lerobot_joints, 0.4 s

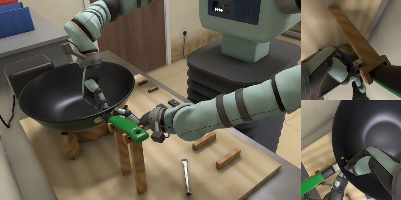R joints 72 36 -56 76 107 -83 153, 577 -16 1018, 1 89 -46, 26 -45 -86, 0, tips 11 41 102, 18 38 103, 3 42 105. L joints 71 43 -91 84 -110 -21 28, 578 -3 1004, 50 -75 44, -8 46 88, 0, tips 15 -29 90, 16 -47 92, 5 -36 62. Torso joints 300. Base. Camera 831 484 1397, -52 -65 -56, -75 66 -7
{"right_j1.pos": 71.9, "right_j2.pos": 35.8, "right_j3.pos": -55.9, "right_j4.pos": 75.6, "right_j5.pos": 107.1, "right_j6.pos": -82.7, "right_j7.pos": 152.5, "right_grip.pos": 0, "right_thumb_x.pos": 10.6, "right_thumb_y.pos": 41.2, "right_thumb_z.pos": 102.1, "right_index_x.pos": 17.5, "right_index_y.pos": 37.7, "right_index_z.pos": 103.2, "right_middle_x.pos": 2.9, "right_middle_y.pos": 41.7, "right_middle_z.pos": 104.7, "left_j1.pos": 71.0, "left_j2.pos": 43.4, "left_j3.pos": -91.1, "left_j4.pos": 84.1, "left_j5.pos": -110.1, "left_j6.pos": -20.9, "left_j7.pos": 28.3, "left_grip.pos": 0, "left_thumb_x.pos": 14.5, "left_thumb_y.pos": -29.0, "left_thumb_z.pos": 90.4, "left_index_x.pos": 15.8, "left_index_y.pos": -47.3, "left_index_z.pos": 91.8, "left_middle_x.pos": 5.3, "left_middle_y.pos": -36.4, "left_middle_z.pos": 62.0, "t1.pos": 300.1, "forward.pos": 0.0, "left.pos": 0.0, "turn_left.pos": 0.0}

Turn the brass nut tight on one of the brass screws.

{"right_j1.pos": 72.0, "right_j2.pos": 35.5, "right_j3.pos": -56.0, "right_j4.pos": 75.3, "right_j5.pos": 106.9, "right_j6.pos": -82.6, "right_j7.pos": 152.5, "right_grip.pos": 0, "right_thumb_x.pos": 14.1, "right_thumb_y.pos": 51.3, "right_thumb_z.pos": 97.7, "right_index_x.pos": 16.4, "right_index_y.pos": 32.4, "right_index_z.pos": 101.1, "right_middle_x.pos": 3.7, "right_middle_y.pos": 38.0, "right_middle_z.pos": 103.2, "left_j1.pos": 56.1, "left_j2.pos": 37.9, "left_j3.pos": -74.5, "left_j4.pos": 80.5, "left_j5.pos": -108.8, "left_j6.pos": -22.7, "left_j7.pos": -5.0, "left_grip.pos": 0, "left_thumb_x.pos": 15.5, "left_thumb_y.pos": -32.0, "left_thumb_z.pos": 88.7, "left_index_x.pos": 16.6, "left_index_y.pos": -42.6, "left_index_z.pos": 90.1, "left_middle_x.pos": 5.3, "left_middle_y.pos": -36.4, "left_middle_z.pos": 60.5, "t1.pos": 299.9, "forward.pos": 0.0, "left.pos": 0.0, "turn_left.pos": 0.0}
